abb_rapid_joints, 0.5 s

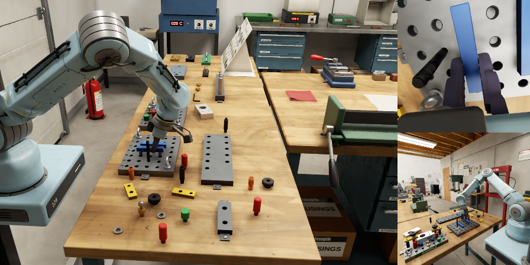R joints 16 49 52 114 -51 66 -144, 434 159 45, -34 0 -94, 0 100 0, 15. Torso joints 568. Base. Camera 617 -812 600, -4 89 -45, 100 5 2
MoveAbsJ [16.3,49.4,51.8,113.6,-51.1,65.8,-143.5], vmax, fine, tool0;
g_MoveTo 15.4;
Set_torso [567.9];
Set_base [0.0,0.0,0.0];

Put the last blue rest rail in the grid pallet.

MoveAbsJ [15.8,50.5,50.8,113.6,-51.6,64.9,-142.9], vmax, fine, tool0;
g_MoveTo 0.0;
Set_base [0.0,-0.1,0.0];
